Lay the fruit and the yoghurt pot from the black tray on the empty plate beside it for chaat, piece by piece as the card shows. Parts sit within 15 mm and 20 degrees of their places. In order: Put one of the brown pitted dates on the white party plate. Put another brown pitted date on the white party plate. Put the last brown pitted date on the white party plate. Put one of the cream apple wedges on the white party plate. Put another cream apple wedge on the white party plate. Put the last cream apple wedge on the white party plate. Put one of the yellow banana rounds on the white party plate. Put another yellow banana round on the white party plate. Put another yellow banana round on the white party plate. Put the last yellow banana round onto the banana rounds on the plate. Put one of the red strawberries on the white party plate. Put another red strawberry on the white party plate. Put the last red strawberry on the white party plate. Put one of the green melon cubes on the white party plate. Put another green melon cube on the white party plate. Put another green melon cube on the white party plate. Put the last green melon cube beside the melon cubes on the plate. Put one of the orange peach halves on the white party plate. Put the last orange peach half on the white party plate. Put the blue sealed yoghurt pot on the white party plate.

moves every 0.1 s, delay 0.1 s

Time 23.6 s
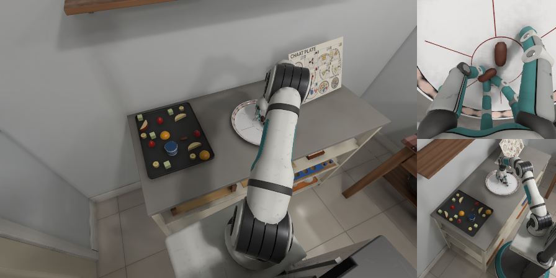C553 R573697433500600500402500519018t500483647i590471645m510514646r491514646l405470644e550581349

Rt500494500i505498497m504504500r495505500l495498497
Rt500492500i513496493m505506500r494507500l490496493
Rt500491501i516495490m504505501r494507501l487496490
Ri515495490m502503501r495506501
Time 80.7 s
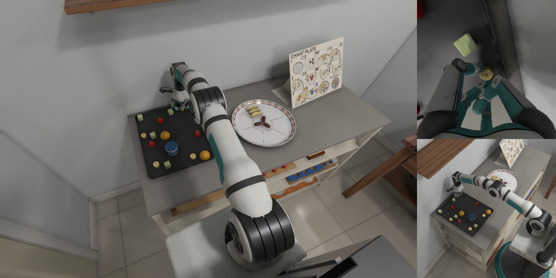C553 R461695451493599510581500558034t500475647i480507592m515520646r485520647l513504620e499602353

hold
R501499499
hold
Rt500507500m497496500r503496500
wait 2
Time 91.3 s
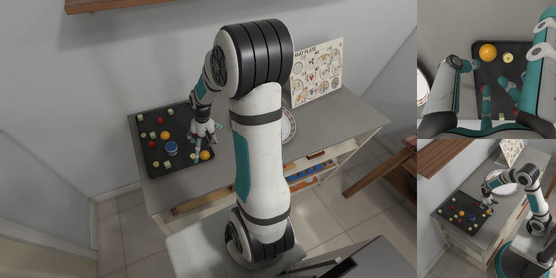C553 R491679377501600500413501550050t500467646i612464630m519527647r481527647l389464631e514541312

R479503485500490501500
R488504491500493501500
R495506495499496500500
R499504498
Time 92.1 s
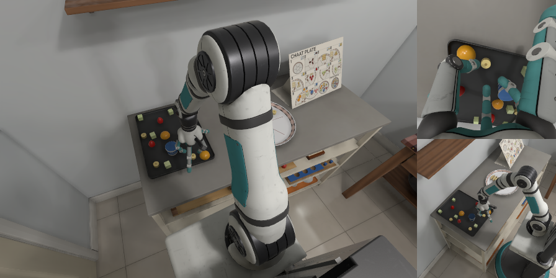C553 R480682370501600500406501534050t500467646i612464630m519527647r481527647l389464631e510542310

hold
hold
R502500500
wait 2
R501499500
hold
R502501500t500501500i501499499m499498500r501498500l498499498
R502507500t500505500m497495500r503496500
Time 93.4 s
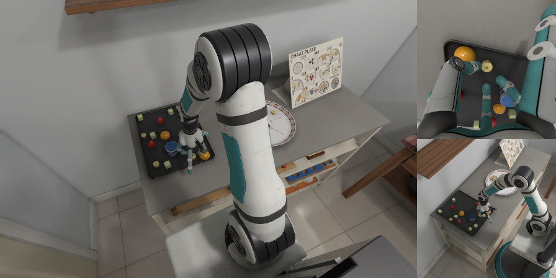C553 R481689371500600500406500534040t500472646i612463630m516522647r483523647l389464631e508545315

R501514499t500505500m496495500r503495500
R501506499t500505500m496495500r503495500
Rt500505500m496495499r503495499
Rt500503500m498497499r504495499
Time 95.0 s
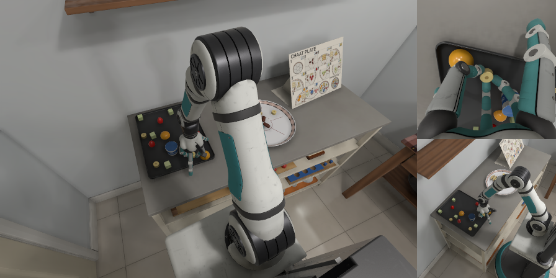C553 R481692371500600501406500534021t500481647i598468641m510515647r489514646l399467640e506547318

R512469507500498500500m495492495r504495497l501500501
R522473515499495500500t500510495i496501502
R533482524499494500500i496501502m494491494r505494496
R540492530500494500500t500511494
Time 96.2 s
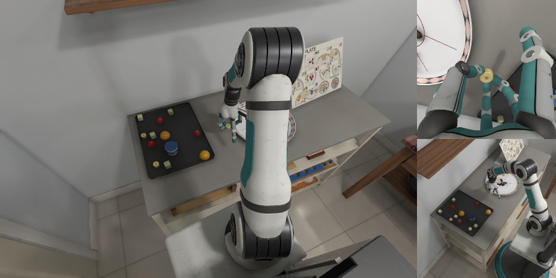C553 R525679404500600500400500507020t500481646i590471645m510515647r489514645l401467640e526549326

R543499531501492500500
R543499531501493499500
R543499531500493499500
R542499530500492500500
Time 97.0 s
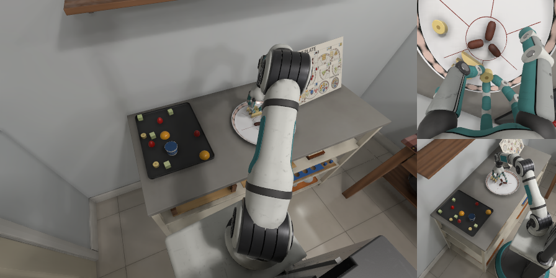C553 R563679433500600500401500483020t500481646i589471645m510515647r490514645l401467640e543568342

R539502528501494500500
R537505527501494499500
R531513523501495499500
R524523518501496500500
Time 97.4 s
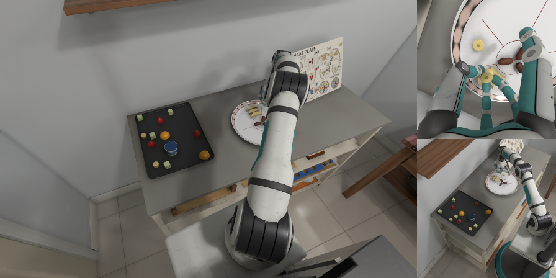C553 R580681445500600500404500473020t500481646i589471645m510515647r490514645l401467640e551587351

R514528510501497500500
R505527503
R500520500
R499513499
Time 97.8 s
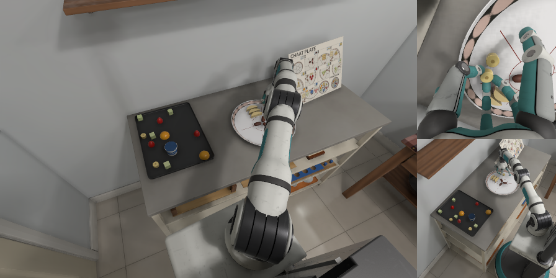C553 R586693449499600500405499470020t500481646i589471645m510515647r490514645l401467640e555605355

R499506499
hold
hold
hold
hold
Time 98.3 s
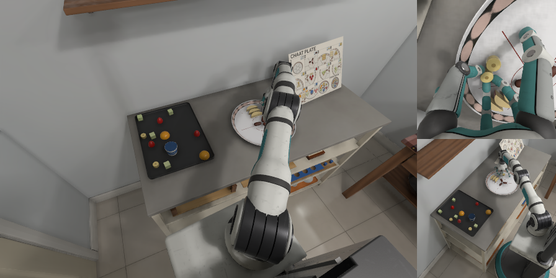C553 R586696449500600500405500470020t500481646i589471645m510515647r490514645l401467640e555608355

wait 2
R498498498
hold
R499498498
hold
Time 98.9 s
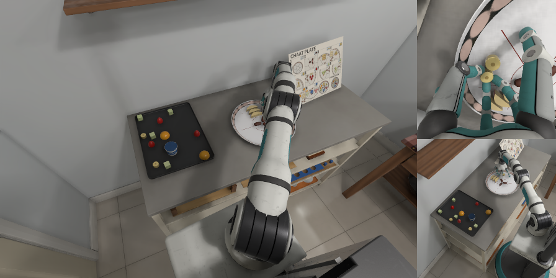C553 R585696449500600500405500470020t500481646i589471645m510515647r490514645l401467640e555607355

hold
R499499499t500507497m496493496r503496498
R499500499t500502499m499498499r501499499
Rt500499500m500501500r500501500
R500499498500500499500m500501500r500501500
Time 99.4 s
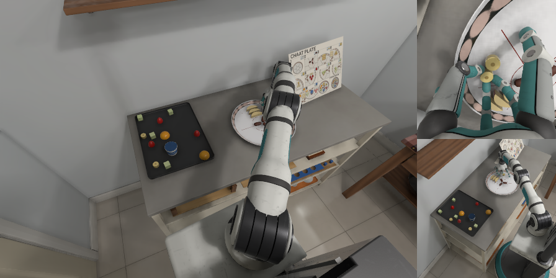C553 R585696449500600500405500470021t500480647i589471645m510515647r489514646l401467640e555607355

Rm501500500r500501500
R499498499500500500500t500499500m501500500r499501500
Rt500497499m502502499r498503499
Rt500493499i509497495m505507499r496505500l495498496
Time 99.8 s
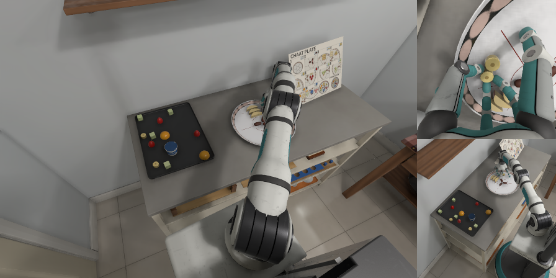C553 R585696449500600500405500470024t500479647i589471645m511517647r489516646l401467640e555607355

Rt500494500i516495491m505506500l493498495
R500497498t500499500i516495490m502502500r498502501l490497492
R500491498t500498501i514496490m502502500r498503501
R499483499t500496501i510497492m503503500r496505501l494498495
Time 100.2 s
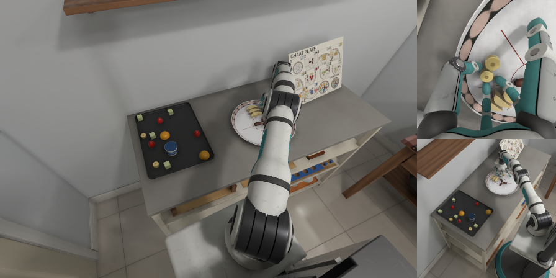C553 R585696449500600500405500470037t500473646i602467638m516522647r485520646l394465636e555607355

R499475499t500495500m503504500l496499496
R496470496l497499497
R486468489
R473472483i501500499l496499496
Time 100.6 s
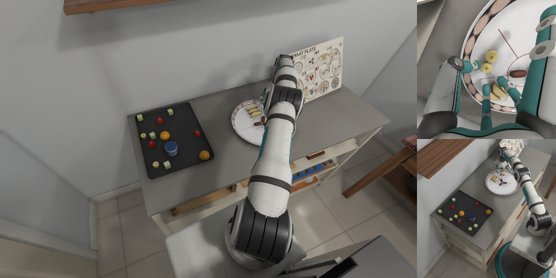C553 R585687449500600500405500470046t500469646i612464630m518525647r482525647l390464632e554600354

R463483476500499500500
R457493472
R454497471
R453498470
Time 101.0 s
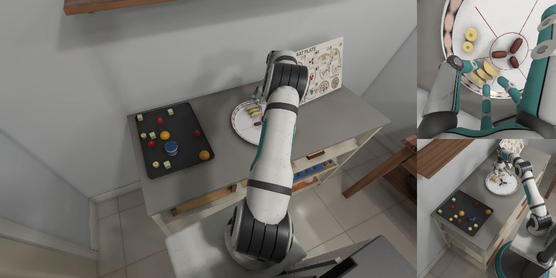C553 R570679439500600501405501469047t500468646i612464629m519526647r481525647l390464631e547577347

R453499470
R453499470
R453499470499499500500
R453499470
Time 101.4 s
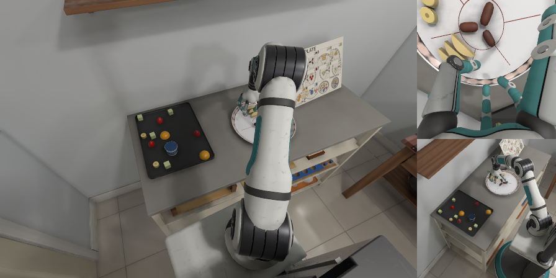C553 R549679427501600501405501469047t500468646i613464629m519526647r481525647l390464631e537563339

R454499471
R454499471
R454499470500499501500
R453499470
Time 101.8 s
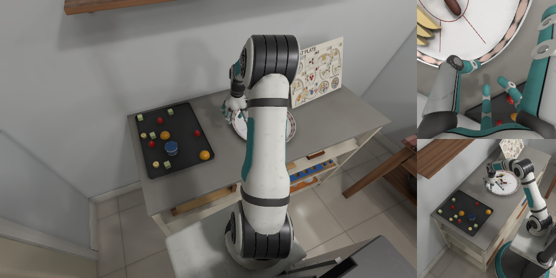C553 R528679414501600500405501468047t500468646i613464629m519526647r481525647l390464631e528555332

R453499471
R454499471
R454499471
R454499470499499501500
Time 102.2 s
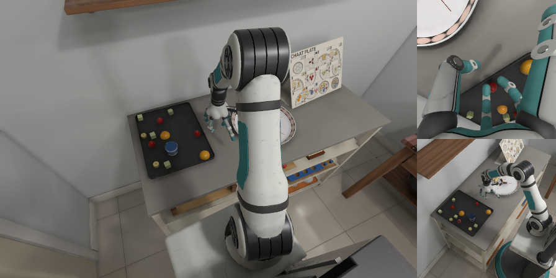C553 R507679401501600501405501468047t500468646i613464629m519526647r481525647l390464631e519549325

R454499470
R454500471
R454500471500499500500
R455499471
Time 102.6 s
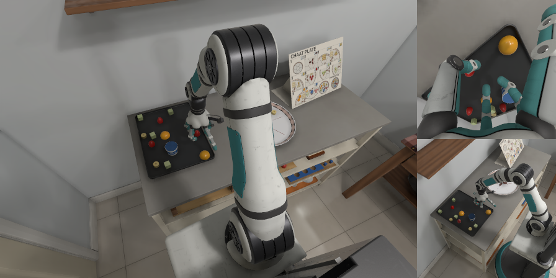C553 R486679388500600500406501467047t500468646i613464629m519526647r481525647l390464631e511546318

R455499471
R454499471
R454499471
R455499471
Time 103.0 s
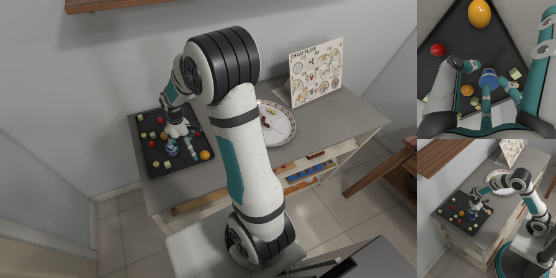C553 R468679377501600501406501466047t500468646i613464629m519526647r481525647l390464631e503545313

R458500473499499501500
R463501476
R470505481
R478508486
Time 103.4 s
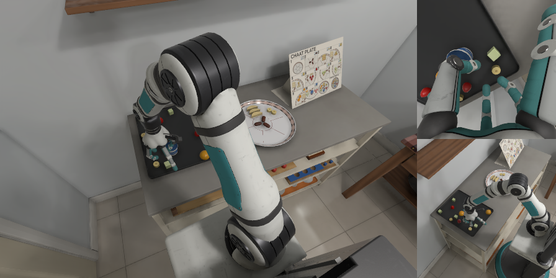C553 R446679363501600500406501465047t500468646i613464629m519526647r481525647l390464631e495546309

R488509492
R496509496
R500505498
hold
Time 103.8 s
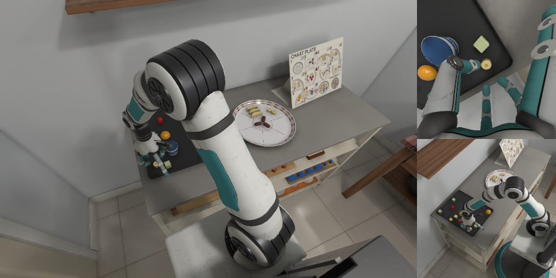C553 R439684359501600500406501465047t500468646i613464629m519526647r481525647l390464631e491549309

hold
hold
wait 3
R502499500
R503500501
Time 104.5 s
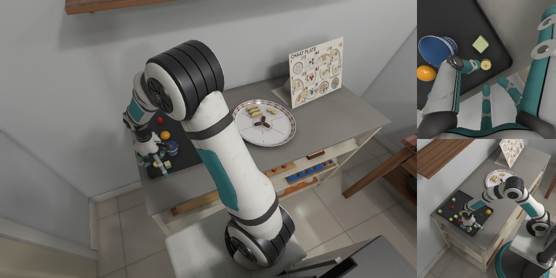C553 R439684359500600500406500465047t500468646i613464629m519526647r481525647l390464631e490549309

hold
hold
hold
R501505500t500503500m498497500r503497500l498499498
R502513501t500504500m497496500r504495500
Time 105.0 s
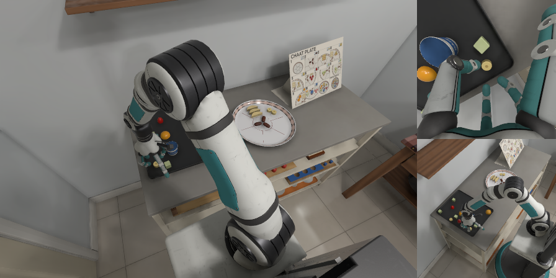C553 R439684359500600500406500465047t500468646i613464629m519526647r481525647l390464631e491549310

R502521501t500504500m497496500
R501524500t500504501m497496500r504495500
R501520500t500504501m497496500r504495500
R501512500t500505500m497496500r504495500
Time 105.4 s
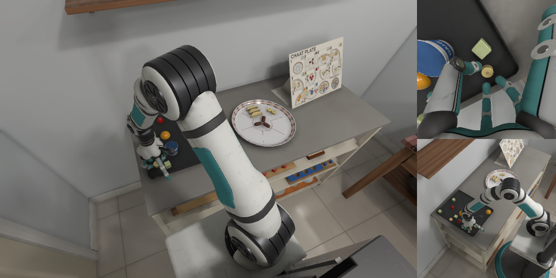C553 R439693360501600500406500465036t500473647i613464629m516521647r485520647l389464631e487553313

R501504500501500501500t500506500m497496500r504495500
R501500499t500506500m497496500r504495500
Rt500506500m497495500r504495500
Rt500502499m499499499r501498499
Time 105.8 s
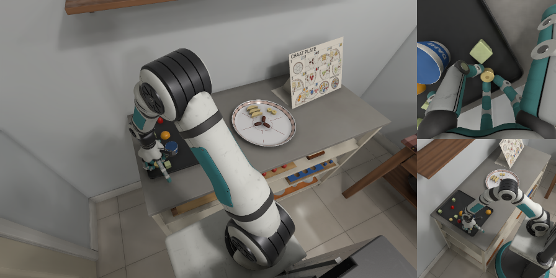C553 R439696360500600500406500465024t500479647i613464629m513517647r489515648l389464631e486555314

Rt500506496i499500501m497496497r503495496l499500499
Rt500510494i494502505m495493495r505492494l502501502
Rt500512494m494492495r506491494l505502504
Ri494502505l507502506
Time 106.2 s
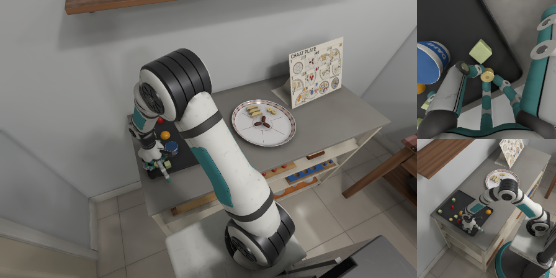C553 R439696360500600500406500465021t500481647i611464631m512516646r490514647l390464632e486555314

Ri494502505l507502505
Rt500510495i494502505l506502505
Ri502499498l498499498
Ri502499498l498499498
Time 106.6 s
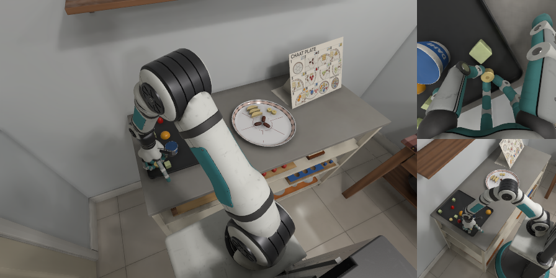C553 R439696360500600500406500465020t500482646i605466636m512516646r491514647l397467638e486555314

hold
Ri502499498l498499498
hold
Ri502499498l498500498
Ri503499498l498500498
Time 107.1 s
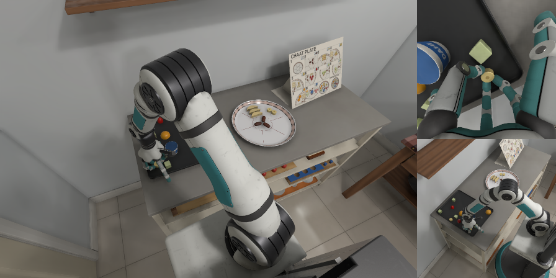C553 R439696360500600500406500465020t500482646i606465634m512516646r491514647l395466636e486555314

hold
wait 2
R502493500i504499496l495498495
R502485500
R501476499
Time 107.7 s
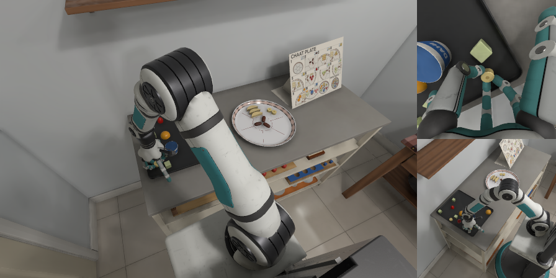C553 R440694360500600500406500465020t500482646i611464631m512516646r491514647l391465632e486554314

R503470500i500500499
R513469506500501500500
R524472513500503500500
R535482519500505500500
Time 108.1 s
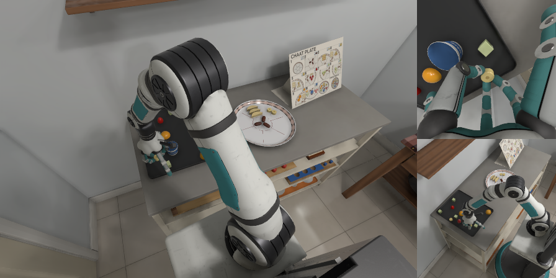C553 R443682362500600501406500466020t500482646i611464629m512516646r491514647l390464630e492548310

R544492523500505500500
R547497525500505500500
R547498526500505499500
R548500525500506499500
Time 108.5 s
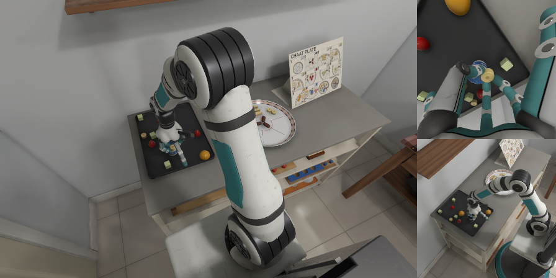C553 R462679372499600500403499474020t500482646i611464630m512516646r491514647l390464630e501545311

R548500525500506500500
R548499525500506500500
R547499525500506499500
R547499525500506499500
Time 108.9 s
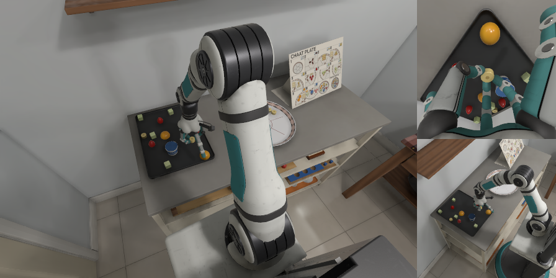C553 R483679384499600500401499483020t500482646i611464630m512516646r491514647l390464630e510545316

R547499526501506499500
R547499525501507500500
R547499525500507500500
R547499525500506499500
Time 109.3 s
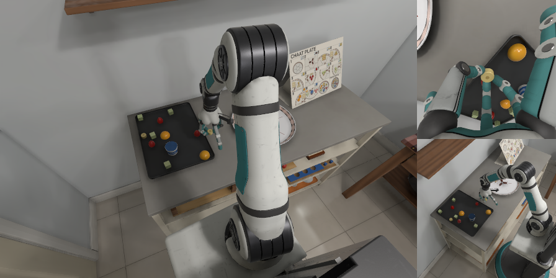C553 R501679394499600500400499492020t500482646i611464630m512516646r491514647l390464630e518547321

R547499525501506499500
R547499525501507499500
R547499525501507500500
R547499525500506500500
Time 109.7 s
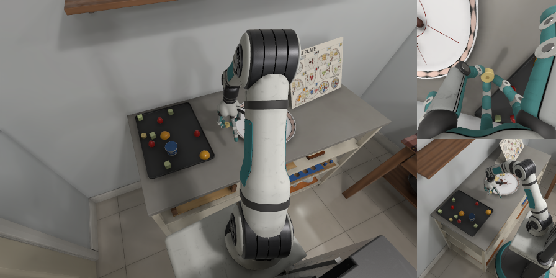C553 R522679406500600500400500502020t500482646i611464630m512516646r491514647l390464630e526551328

R547499525500506499500
R546499525500506499500
R546499524501507500500
R546499525501507500500
